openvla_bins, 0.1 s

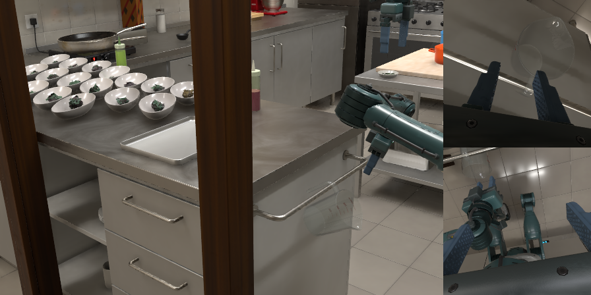R 491 -292 1517, 3 93 36, 65 -29 70, 110. L 435 55 1553, -23 78 58, -49 42 -76, 40. Camera 1489, -3 -93 -36

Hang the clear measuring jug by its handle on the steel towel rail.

128 128 128 128 128 128 255 128 126 127 128 128 128 93
